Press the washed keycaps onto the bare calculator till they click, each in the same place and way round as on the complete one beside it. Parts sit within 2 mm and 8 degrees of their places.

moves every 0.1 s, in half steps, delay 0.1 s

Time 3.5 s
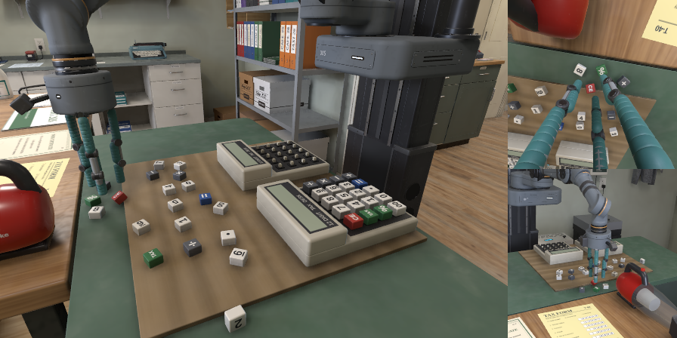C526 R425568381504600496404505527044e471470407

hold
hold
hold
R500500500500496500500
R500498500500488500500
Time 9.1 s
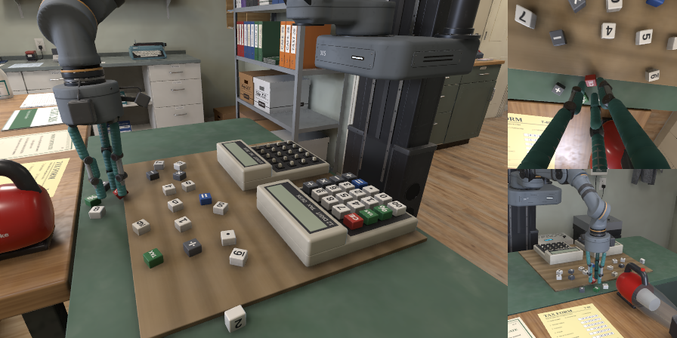C526 R428571383504600497596496472027e469471412

R514500524505500505500
R506504511
R500502502502500502517
R500502500
R502500500500500500500
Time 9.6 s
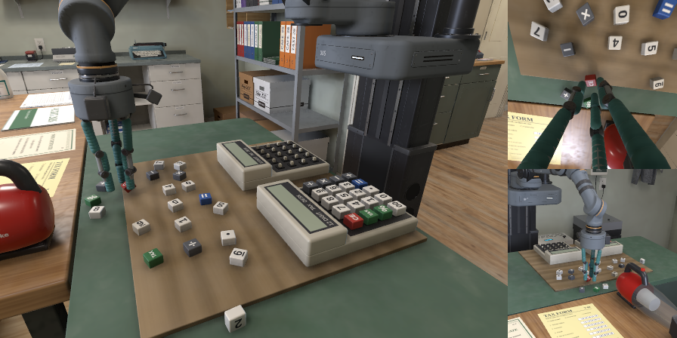C526 R430571387500600500596500472029e471463413

hold
hold
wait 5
R500498500
R500494500
R500490500500500500493
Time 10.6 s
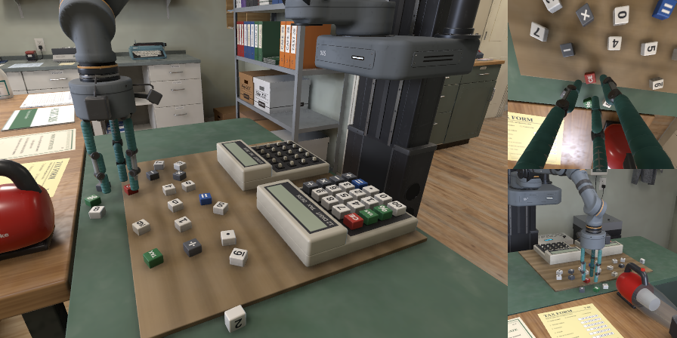C526 R430571387500600500596500472044e471462413

R500488500
R500490500
hold
hold
hold
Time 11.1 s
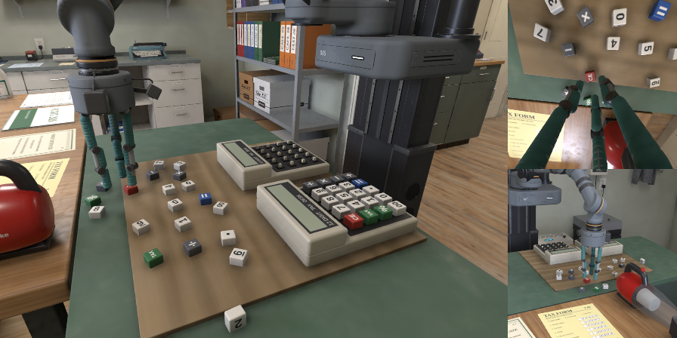C526 R430568387500600500596500472037e471461414

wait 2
R502502502500502500500
R503506506500504500500
R503510508500506500500
R503512506
R500514502500502500500
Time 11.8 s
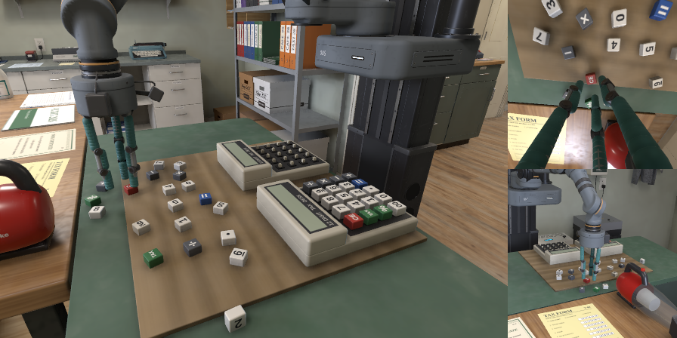C526 R431570388500600500595500469037e471461414

R500516502
R500510500
R500504500500500500486
hold
hold
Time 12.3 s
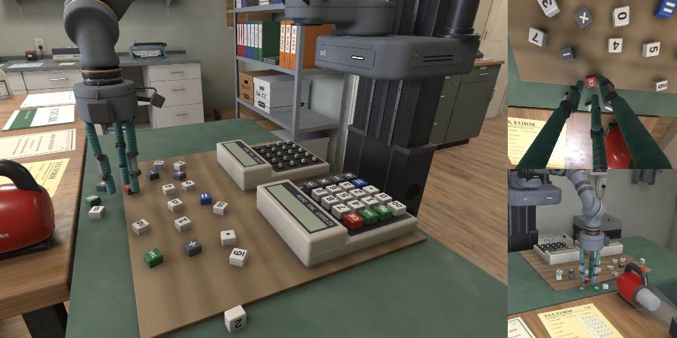C526 R431573388500600500595500468033e470463414

R500502500
hold
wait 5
R500498500
R502482500500498500500
R508462501500494500500
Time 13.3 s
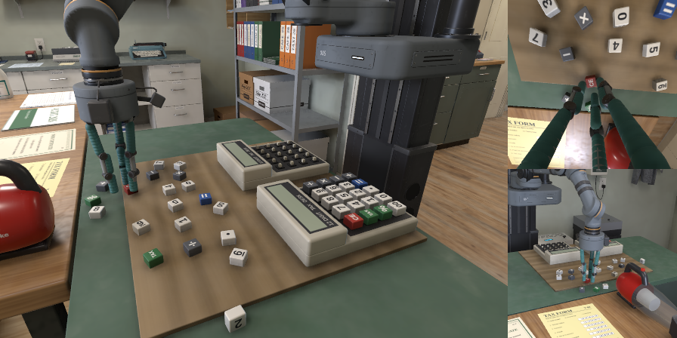C526 R431572388500600500595500469027e471463414

R529438505500484500500
R554422509500474500500
R581426511502462498500
R602444513502456498500
R612462515502452498500
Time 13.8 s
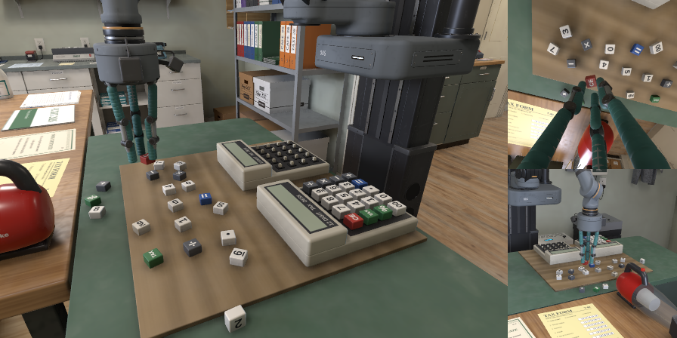C526 R445555390499600499600501492027e479444417

R616474517502452498500
R619482518502452498500
R620488516502450498500
R620492516502452498500
R620494516502452498500
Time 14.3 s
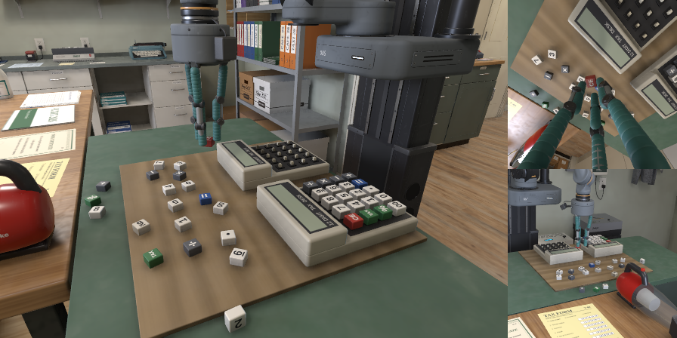C526 R477549395499600499593501537027e496427421

R618496516502452498500
R610504516502452498500
R583528512502454498500
R552548507502460498500e513530471
R525548502502472498500e502534477
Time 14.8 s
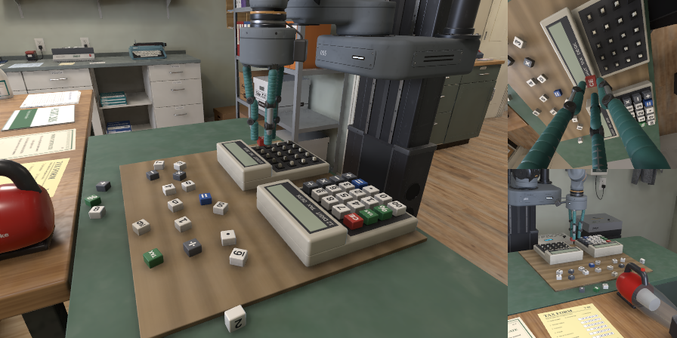C526 R504552399499600500568501573027e511422418

R508532501500482498500
R502516500
hold
R502500498500498500500
hold
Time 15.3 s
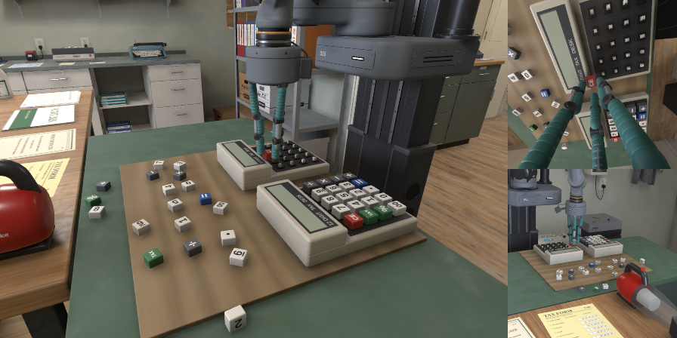C526 R506558399500600500560500580027e511427414

R500500500
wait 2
R513500506
R526500512500498500500e518500511
R531500515e523500516
R529500515500498500500e521498515
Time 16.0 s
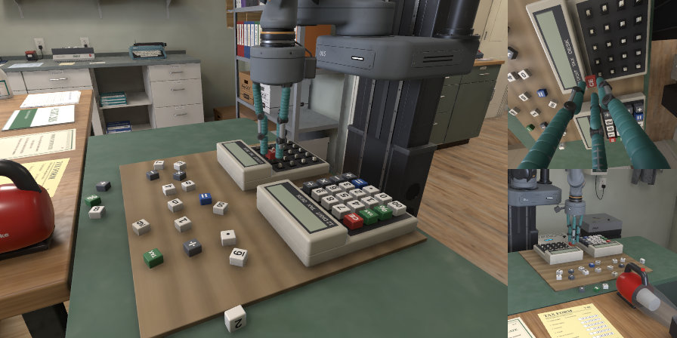C526 R508558400500600500559500581027e513427415

R517500507e514500510
R506500501e504500501
Re500500502
hold
hold
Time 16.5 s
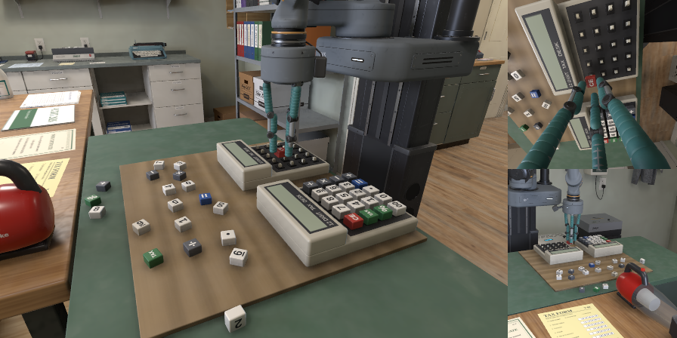C526 R512558402500600500558500582027e516427417

hold
R500512498
R500522498
R500526498e497524492
R500526500
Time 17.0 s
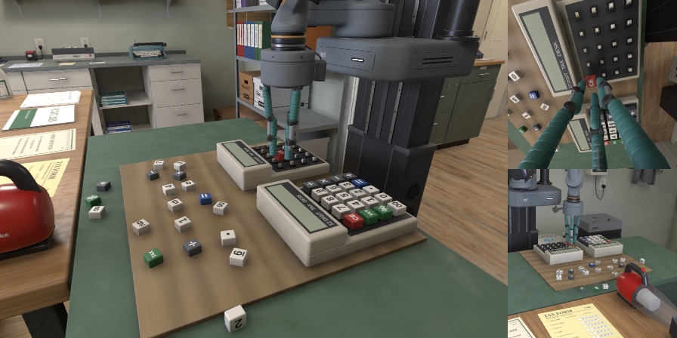C526 R512560402500600500558500582027e516429415

R500516502
R500506500498500500510
R500500498500500500505e500504510
hold
hold
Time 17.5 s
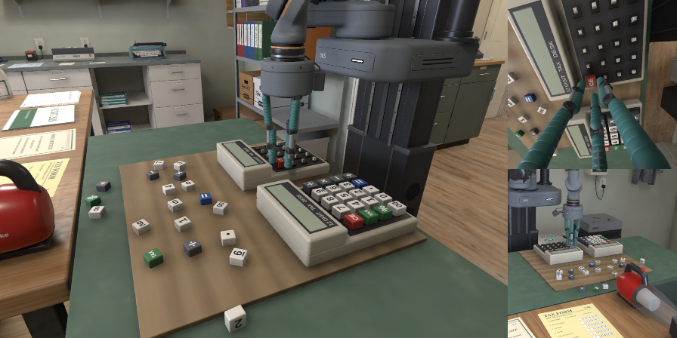C526 R512564401500600500558500581031e516433415

hold
R502496500
R502494500
R500496502
R498498502500500500468
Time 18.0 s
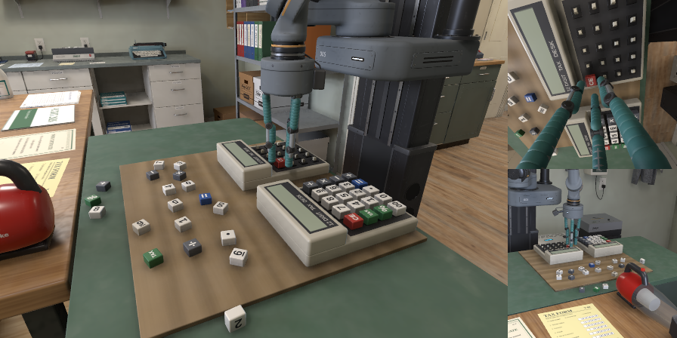C526 R513563402500600500558500581032e516432416

hold
R498500502
R499500504
hold
R498504502
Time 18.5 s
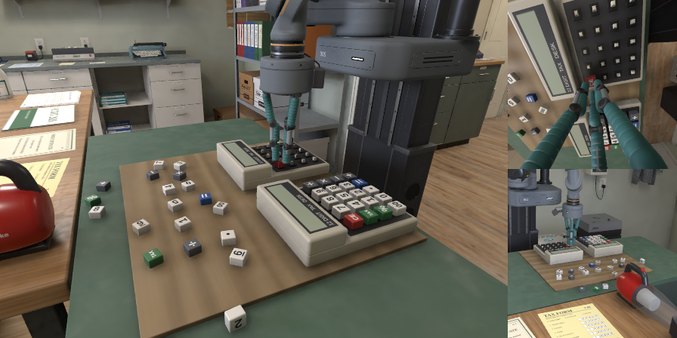C526 R512563402500600500558500581009e516432416

R496508503
R495508507e496510511
R495508509e497510517
R497512509e498512502
R497518507500500500500
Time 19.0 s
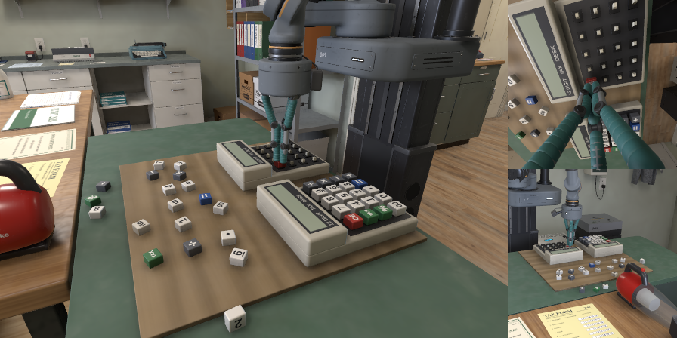C526 R512564403500600500558500582002e515433418

R497520507
R497518507
hold
hold
R497510507502504500500
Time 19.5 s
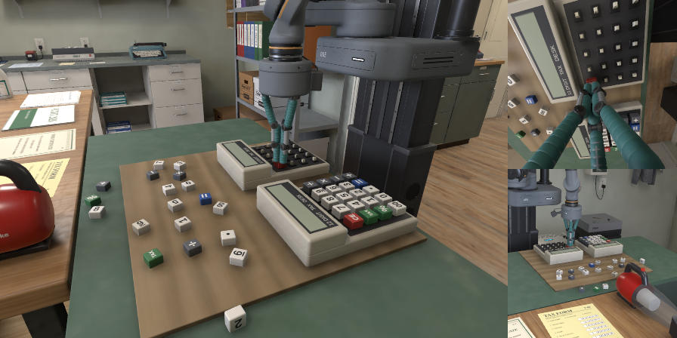C526 R512565403500600499558501582002e515434418

R497498507502512500531
R497476507502528500500
R495454505500546500500
R487444504500564500500
R473450507500578500500
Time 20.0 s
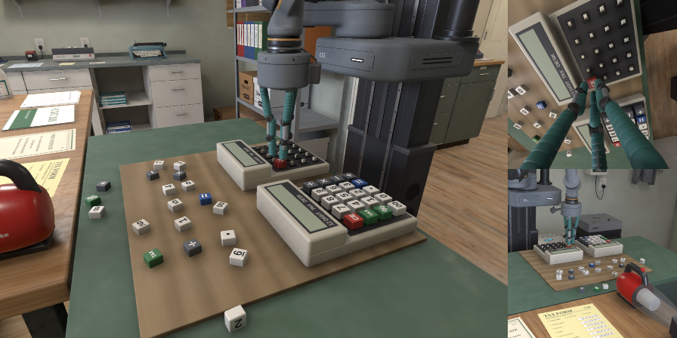C526 R511559404500600500573500568022e516429422

R455468510500584498500
R440488514500584498500
R430504518500584500500
R424514519500584500500
R422516519500584500500
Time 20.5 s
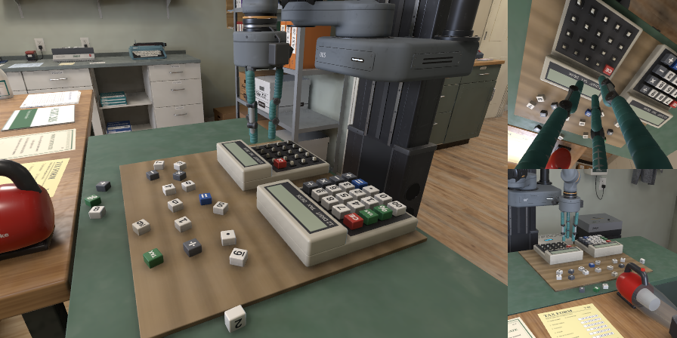C526 R498552407500600500600500497037e509426431

R422514519500582500500
R422514519500582502500
R422516519500584502500
R424516519500582502500e458524517
R424516519500582502500e458530517
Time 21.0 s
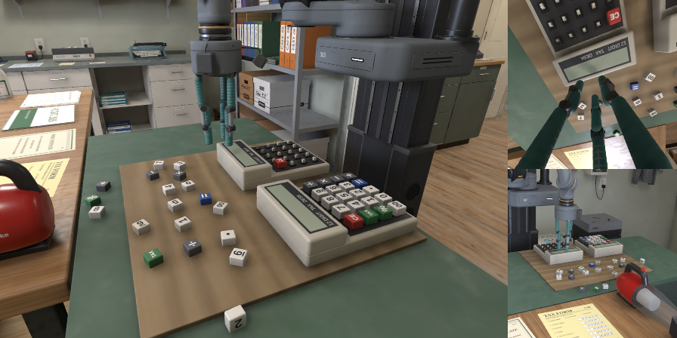C526 R477557413501600500567499426037e495431434

R424516519500584500500
R422518519500584500500
R424518517500582502500
R428520518500582502500
R434520517500584502500
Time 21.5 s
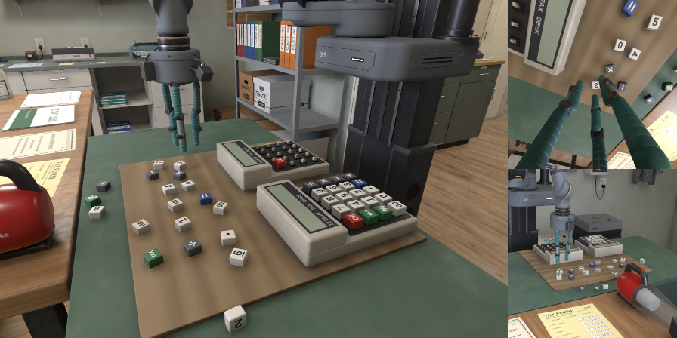C526 R456561418501600500495500400037e482439438

R442520514500582502500
R453520510500576502500
R465518508500566502500
R479514506500548502500
R490510502498530502500
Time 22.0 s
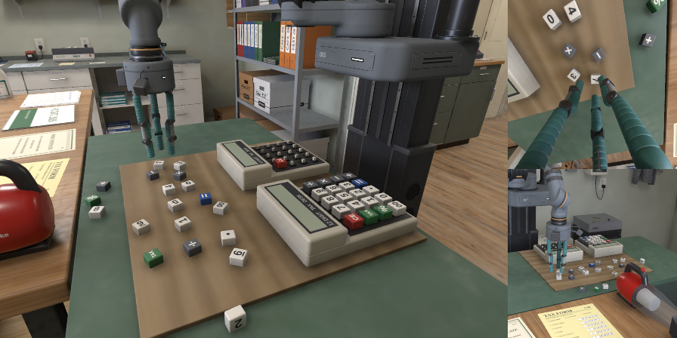C526 R441567422501600500429501430037e473447439

R496506501498516502500
R500502500
hold
hold
hold
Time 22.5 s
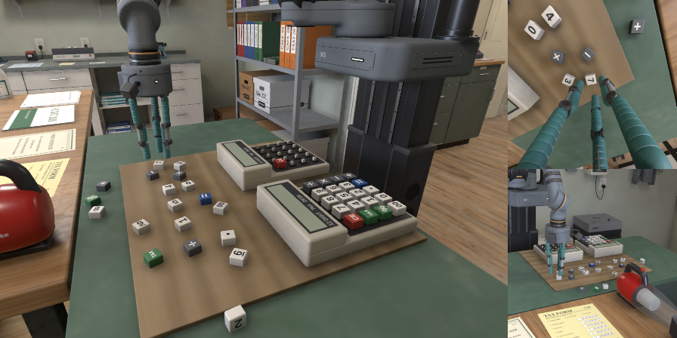C526 R440568422500600500419500441037e472448440

R500508502
R500516502500502500500
R500518502
R500516500
R500510500
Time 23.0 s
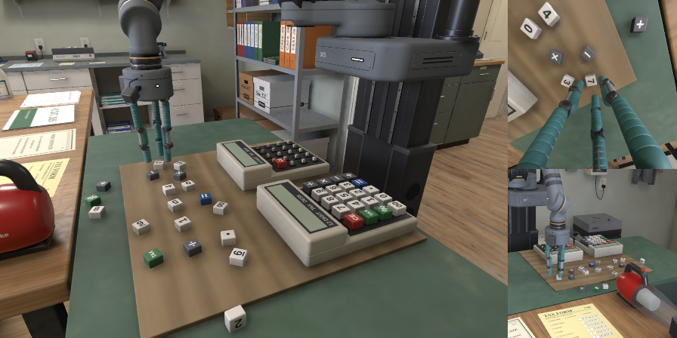C526 R440571422500600500419500442037e471450439

R500504500500500500486
hold
hold
hold
hold
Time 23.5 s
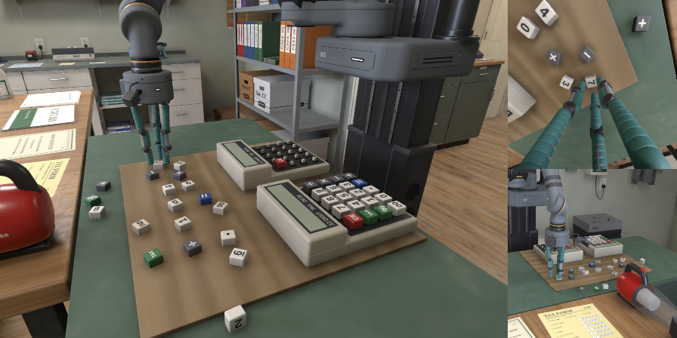C526 R440572422500600500419500442027e471451439

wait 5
R502498500
R504482499
R508458499500498500500
R530432497502496500500
R556414495502492500500
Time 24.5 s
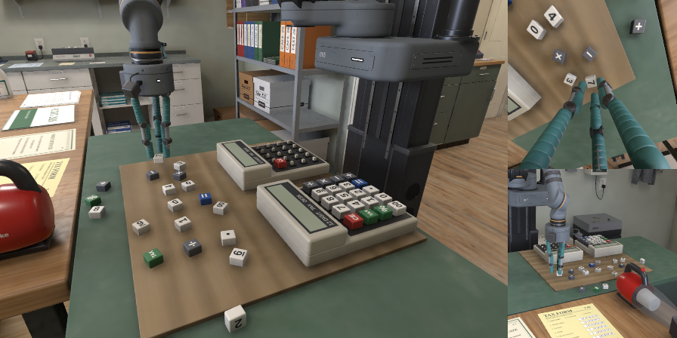C526 R441566422500600500419499441027e473447440

R585420490500488500500
R605438486500486498500e577436511
R615458486501486496500
R621470485501486496500
R625480483501486496500
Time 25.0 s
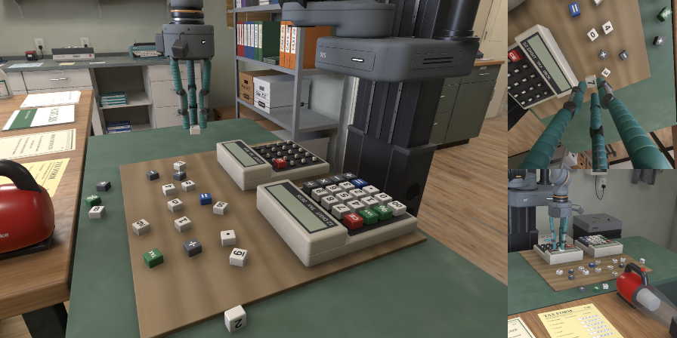C526 R467549419499600500426499432027e492428442

R627488484502486498500
R627502484502486498500
R621516485499486496500
R599536487499486496500e539516467
R572552492502488498500e527538467
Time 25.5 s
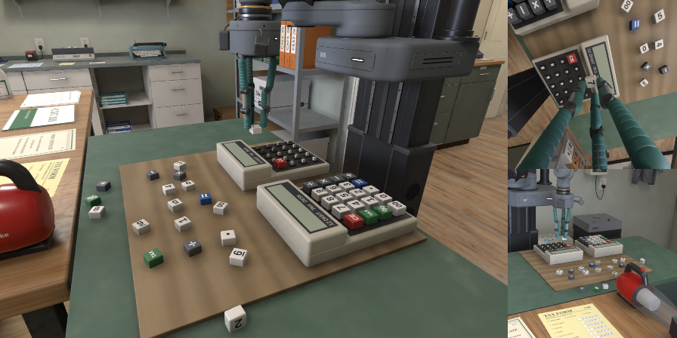C526 R500549415499600500436499423027e510421437

R540550497500492498500e511538470
R516536497498494498500e498526478
R504520497e494514489
Re497506496
hold
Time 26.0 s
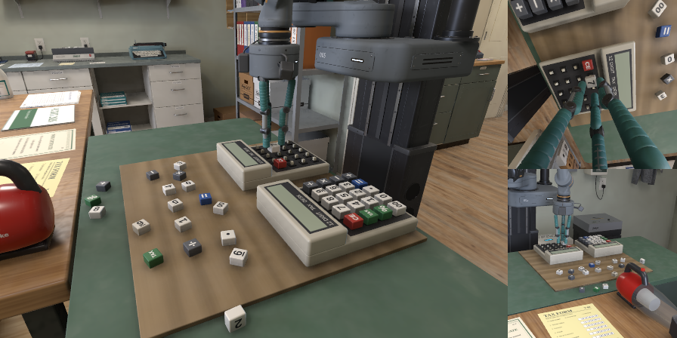C526 R507558414500600500441500419027e513428430

hold
hold
hold
hold
R500512502500502500500
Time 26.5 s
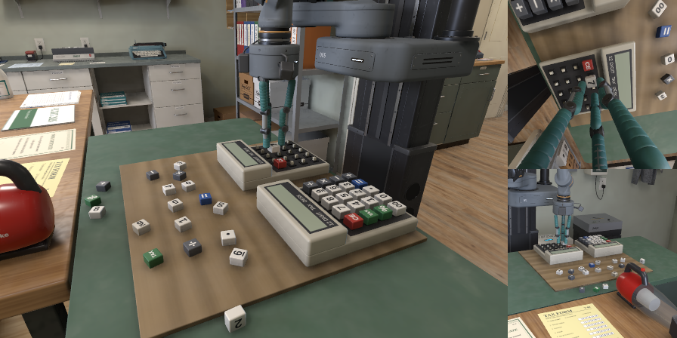C526 R507558414500600500441500419027e513428430

R500524502500504500500
R500528500
R500524500
R500516500
R500506500500500500510
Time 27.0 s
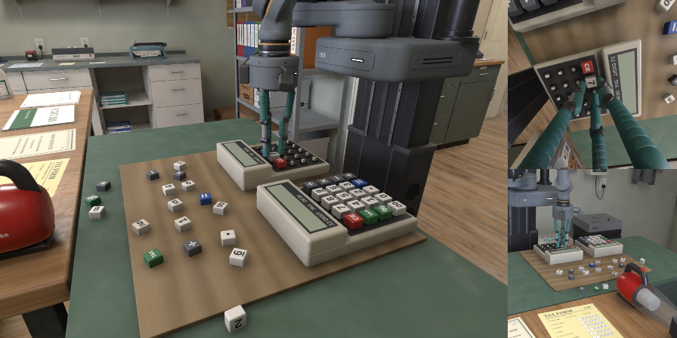C526 R507564414500600500440500420027e512432427

R500502500500500500505
R500500500
hold
R500498500
R500496500
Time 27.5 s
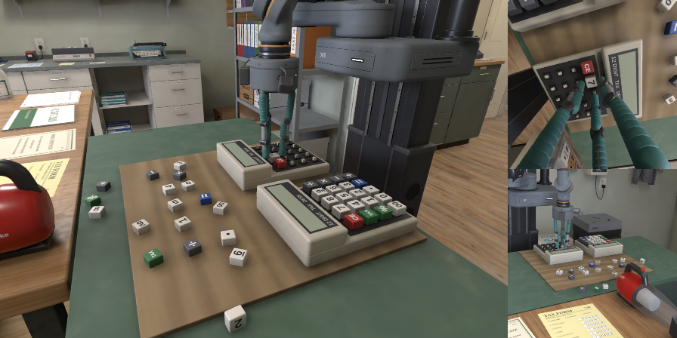C526 R507564414500600500440500420032e512433426

R500494500
R500494500
R500498498500500500468
hold
R501500496
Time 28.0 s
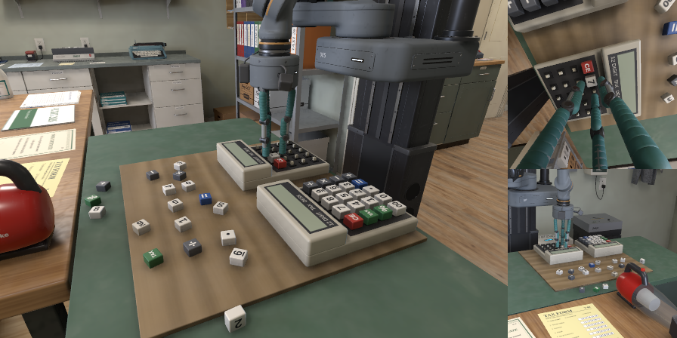C526 R507563414500600500439500420031e512432427

hold
R501500496
R501504496
R501508496
R503510493
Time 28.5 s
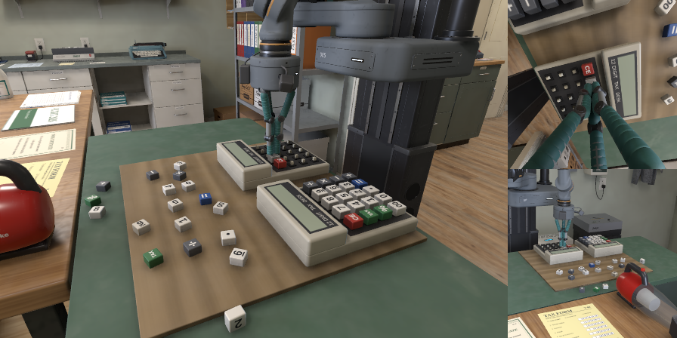C526 R508564413500600500439500420002e512432426

R505508491
R503514493
R503520495
R501520496
hold
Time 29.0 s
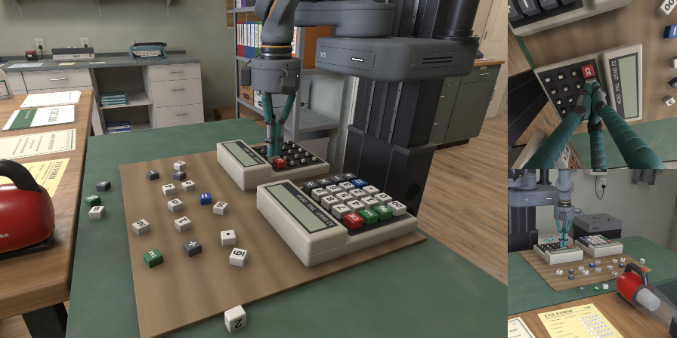C526 R508565412500600500439499421002e512433424

hold
R503496495500498500500
R501470494500494500531e516480534
R493428493500486500500e514450558
R481400493500478500500e509436567
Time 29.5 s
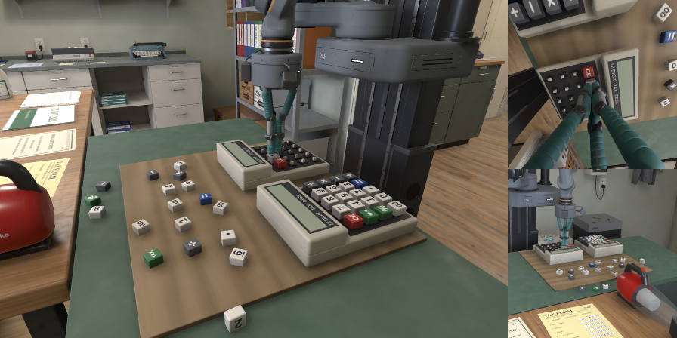C526 R508560411500600500442500418004e514431427

R452424480500470502500e493460540
R425466464500462502500
R401502452500458502500
R388524448499460504500
R383530447499460504500
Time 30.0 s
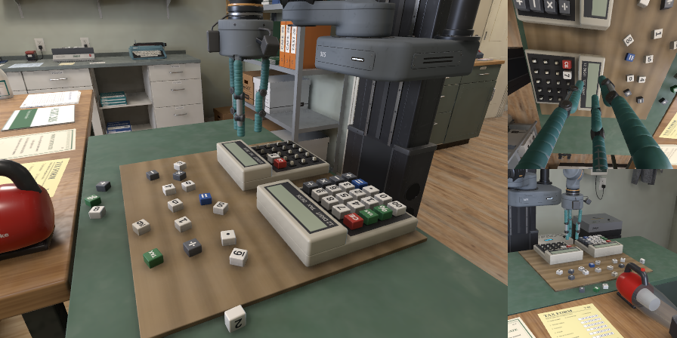C526 R489548402499600499471499404037e509425434

R381530447499458506500
R381530445499458506500
R383532445499460506500
R381532445499460506500
R381532445499458508500
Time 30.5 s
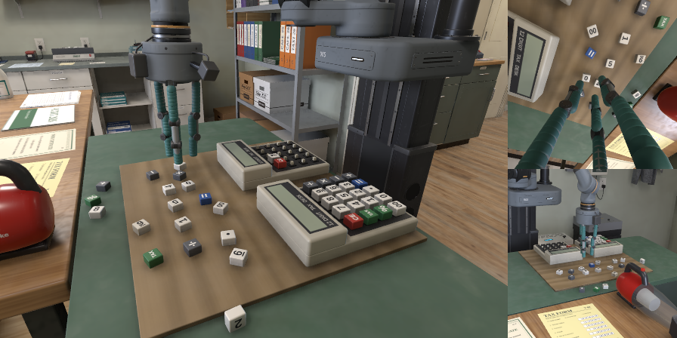C526 R458557388497600498509498400037e490440422

R383534445499458508500
R387536444499460508500
R396536451499462508500
R412536458499466506500
R440532472499476506500
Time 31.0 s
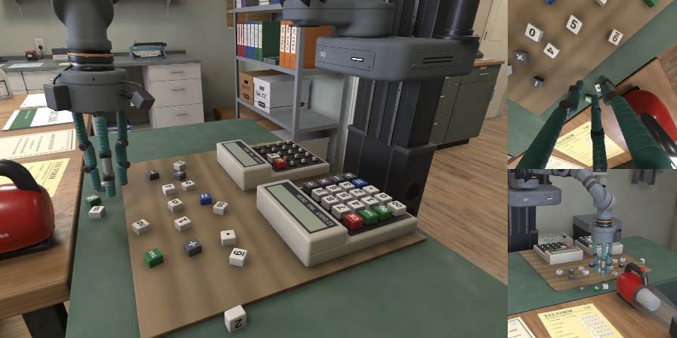C526 R428566374495600497545499411037e475464411

R467524483499486506500
R485512492499492504500
R493504497
hold
hold
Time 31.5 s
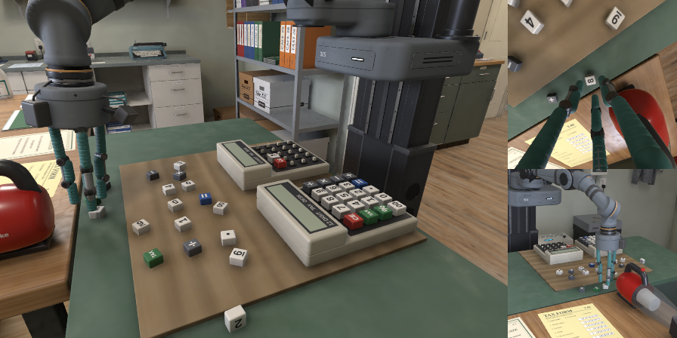C526 R422570371493600496554500416037e472477407

hold
hold
R500498500500496500500
R500496500500486500500
R500492500502464502500
R502490500505442503500
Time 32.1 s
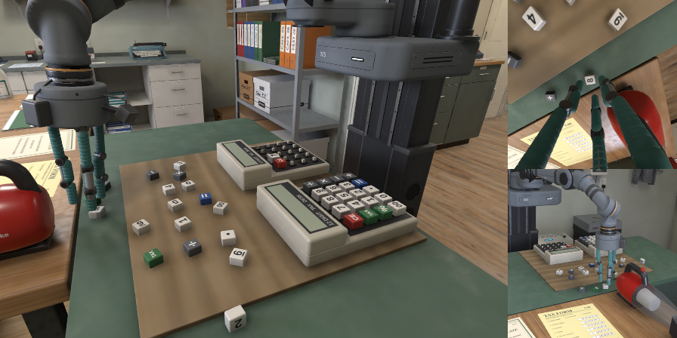C526 R422570371493600495561500421037e472476407

R504492497507418503500
R505498495507402505500
R507504493507396505500
R507508493509394505500
R505508493507402503500
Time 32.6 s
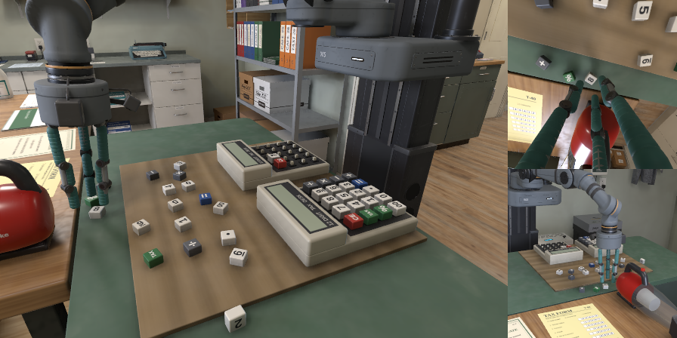C526 R423569370494600496600506493037e472476407

R505508495507414503500
R504506497505436503500
R502504500502460502500
R500502500502480500500
hold
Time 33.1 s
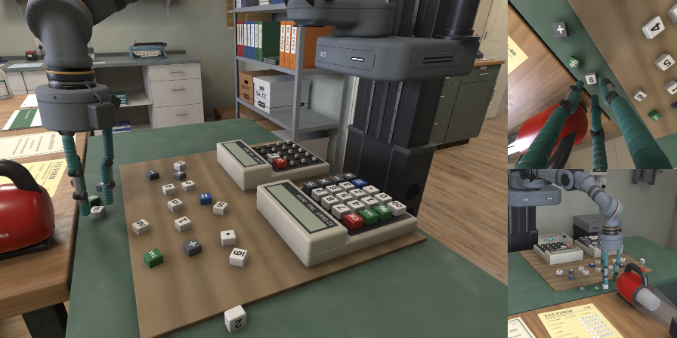C526 R424571369494600496585507552037e473478405

hold
hold
hold
R500508500
R500516498500498500500
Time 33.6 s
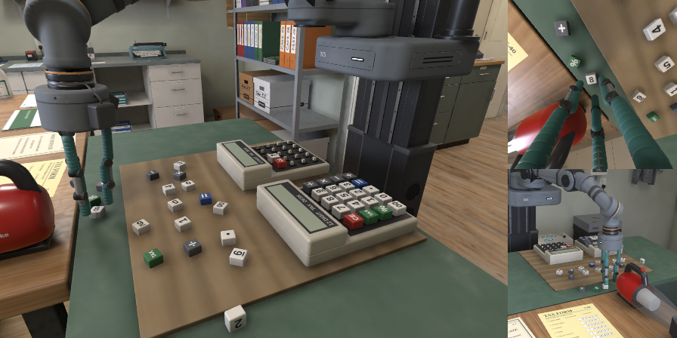C526 R424571369495600497584506553037e473479405

R500520498
R500516498
R498510500
R500504500500500500486
hold
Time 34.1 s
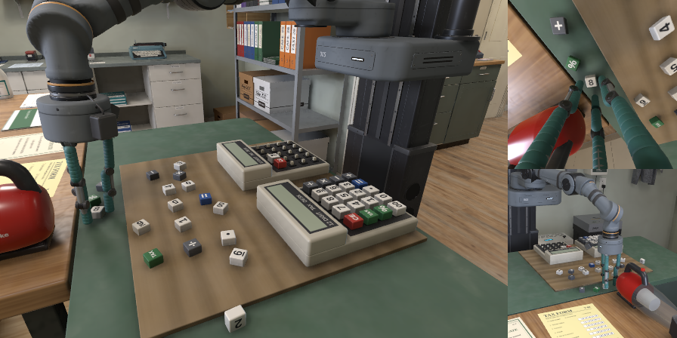C526 R424575369495600497584506554037e473482404

R500500500
hold
hold
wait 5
R500500500500502500500
R500492500500506500500
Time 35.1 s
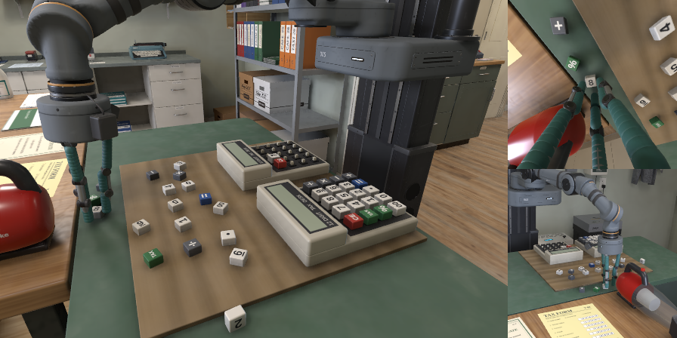C526 R424575369495600497584506554027e473482404

R504484501500512500500
R516474509498528498500e498458514
R527468518497548496500e507440527
R543466529497568496500e516426532
R557468535497582494500
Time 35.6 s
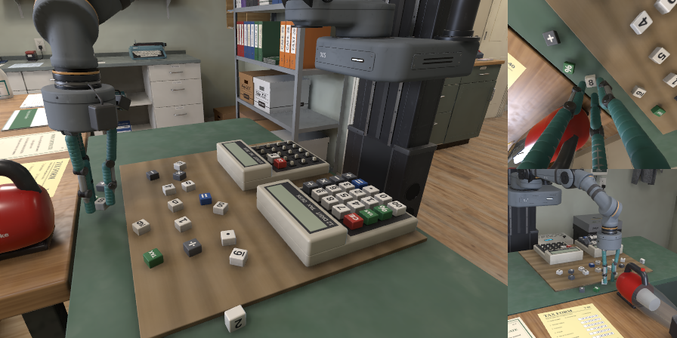C526 R427570370494600497594506534027e473474407

R565474538497588492500
R568480539497590492500
R566484540497590494500
R566484540497588494500
R568486541497588492500
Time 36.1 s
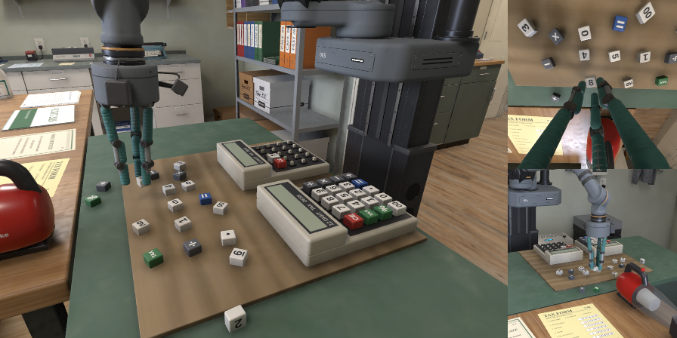C526 R444563380495600497589503455027e481454416

R568488541499590492500e532464531
R566490540499590494500
R566490540499590494500
R566488540499590494500
R566488540499590496500
